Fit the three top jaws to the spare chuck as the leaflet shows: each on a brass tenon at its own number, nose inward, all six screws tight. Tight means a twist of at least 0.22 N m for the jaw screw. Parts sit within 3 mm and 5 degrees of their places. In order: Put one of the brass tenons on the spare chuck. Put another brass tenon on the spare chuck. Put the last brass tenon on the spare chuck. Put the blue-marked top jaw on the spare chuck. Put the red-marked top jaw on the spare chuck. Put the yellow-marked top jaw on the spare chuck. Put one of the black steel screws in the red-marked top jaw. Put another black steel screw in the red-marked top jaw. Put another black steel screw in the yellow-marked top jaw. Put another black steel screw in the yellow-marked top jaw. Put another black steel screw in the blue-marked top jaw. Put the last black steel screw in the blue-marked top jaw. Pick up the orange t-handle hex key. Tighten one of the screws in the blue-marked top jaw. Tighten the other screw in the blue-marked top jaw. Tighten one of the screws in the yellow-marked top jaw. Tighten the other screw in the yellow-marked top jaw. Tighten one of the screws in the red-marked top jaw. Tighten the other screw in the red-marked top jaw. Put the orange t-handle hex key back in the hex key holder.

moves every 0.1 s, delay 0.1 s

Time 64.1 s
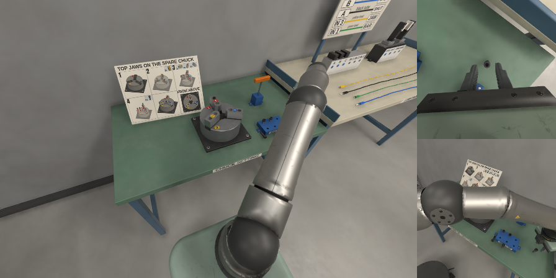C551 R625654436513597522586500450034e572579347

R501519501
R500520501
R500516500
R499509500
R500504500
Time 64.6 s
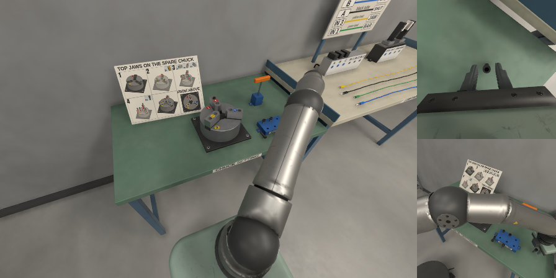C551 R625663436513597522586499450034e572583349

hold
hold
R500499500501500500466
hold
hold
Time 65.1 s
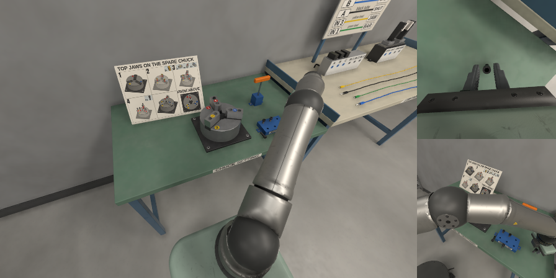C551 R625664437513596523586500450016e572583349

hold
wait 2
R499496500
R496491499
R484482498500499500500
R470475497
